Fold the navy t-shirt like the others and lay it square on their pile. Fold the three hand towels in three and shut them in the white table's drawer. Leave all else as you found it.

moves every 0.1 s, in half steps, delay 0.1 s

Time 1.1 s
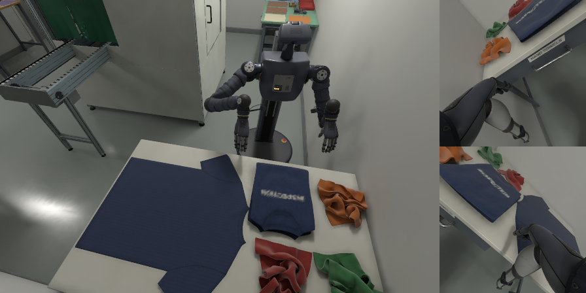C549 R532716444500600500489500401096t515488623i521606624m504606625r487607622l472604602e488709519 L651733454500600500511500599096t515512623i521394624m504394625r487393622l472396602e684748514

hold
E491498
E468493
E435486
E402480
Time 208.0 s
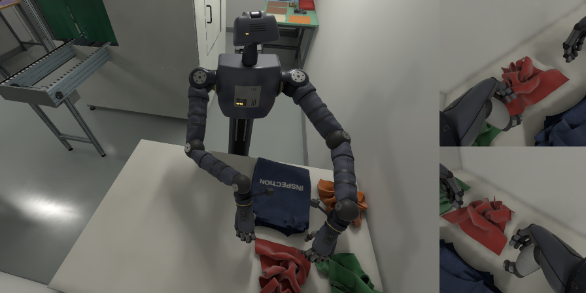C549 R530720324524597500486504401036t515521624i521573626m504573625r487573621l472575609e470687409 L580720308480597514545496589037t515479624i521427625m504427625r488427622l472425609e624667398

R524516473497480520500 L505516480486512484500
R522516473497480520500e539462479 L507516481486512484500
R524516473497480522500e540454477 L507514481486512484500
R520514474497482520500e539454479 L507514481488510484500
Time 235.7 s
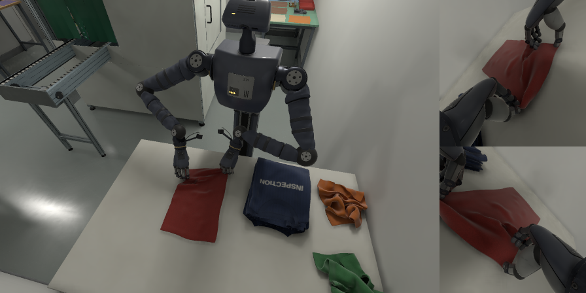C549 R455732408501600495510495401046t515519624i520580624m504579625r488575622l473577609e401662493 L506730408500600500556500583000t516462625i522448626m507450626r488453622l473451609e591681390

Rt502521496i500489501m500495500
Rt501519495i500489499m500494499
Rt499488502i500499501m500497501r500501500l500501500
hold
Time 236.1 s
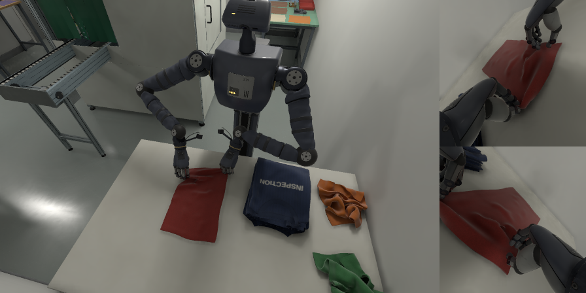C549 R455732408501600495510495401017t516540620i521570624m504574624r488574622l473576609e401662493 L506730408500600500556500583000t516462625i522448626m507450626r488453622l473451609e591681390

Ri501505501m500501501
hold
R500502500
hold
R500502500498500501500
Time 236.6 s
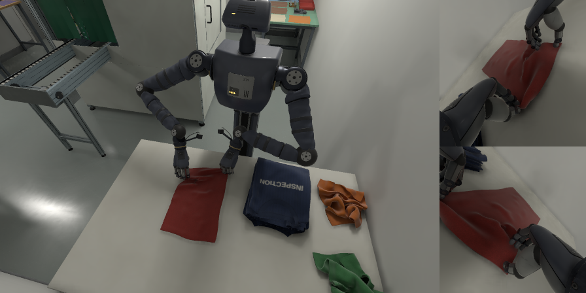C549 R455732408501600495510495401040t515520624i521575625m504574625r488575622l473577609e401662493 L506730408500600500556500583000t516462625i522448626m507450626r488453622l473451609e591681390

R501500502489500500500
R500500504484500498500
R498502505482500499500
R498502505480500499500i499501500
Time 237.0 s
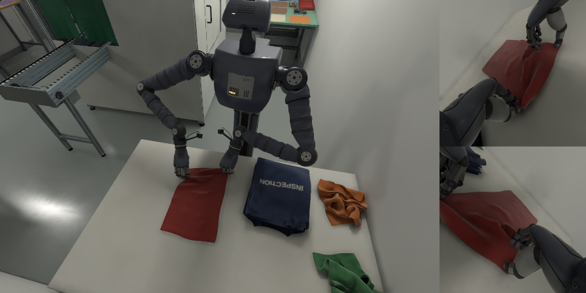C549 R455732408501599487510487401040t515520624i522575625m504574625r488575622l473577609e401662496 L506730408500600500556500583000t516462625i522448626m507450626r488453622l473451609e591681390

R500500504480500498500i499500500
R502502510484500498500i500499500
R505504522t500499500
R507504534497500499500i500499500e498492522
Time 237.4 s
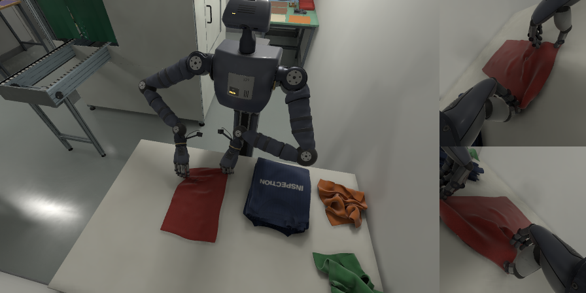C549 R455732409502597475510475404038t514522624i521575625m504574625r488575622l473577609e402664502 L506730408500600500556500583000t516462625i522448626m507450626r488453622l473451609e591681390

R508502540t501496501
R508502540
R508504540t501495501
R510504541
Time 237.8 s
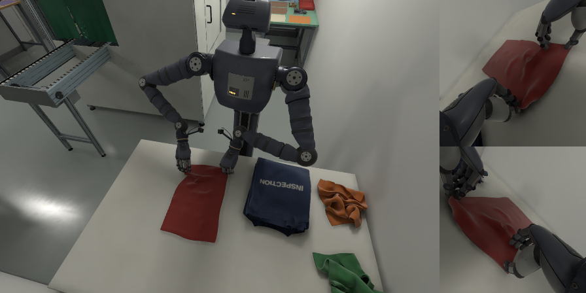C549 R456732417503597474510474404038t515522624i521574625m504574625r488575622l473577609e402662508 L506730408500600500556500583000t516462625i522448626m507450626r488453622l473451609e591681390

R508504542t501494501
R507504534
R504504520
Rt500494500
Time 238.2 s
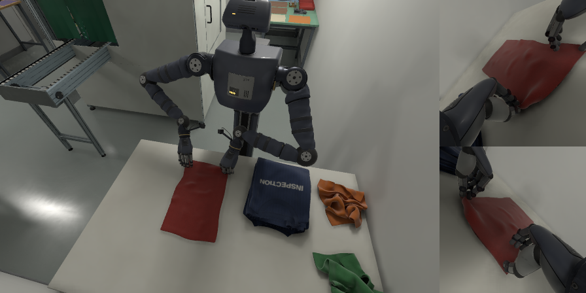C549 R458732424503597474510474404038t515521624i521574625m504574625r488575622l473577609e402660513 L506730408500600500556500583000t516462625i522448626m507450626r488453622l473451609e591681390

Rt500494500
Rt500493500
R500502500503500501500
R500496500509500501500t500494501
R500494500513500501500
